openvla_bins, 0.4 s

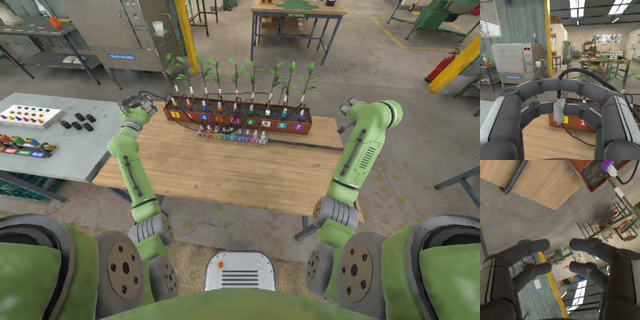R 473 -190 668, 36 -28 89, -65 -76 3, 24, tips 18 -20 131, 18 20 130, -18 20 131, -18 -20 131. L -408 -258 673, -5 -86 52, 100 -2 6, 0, tips 19 6 129, 18 -5 130, -18 -12 130, -18 10 127. Base. Head 0 55. Camera 1520, 0 -57 -82

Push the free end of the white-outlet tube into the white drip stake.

128 128 128 128 128 128 48 128 128 128 128 128 128 128 128 128 128 128 128 128 128 128 128 128 128 0 128 128 128 128 128 128 128 128 128 128 128 128 128 128 127 128 128
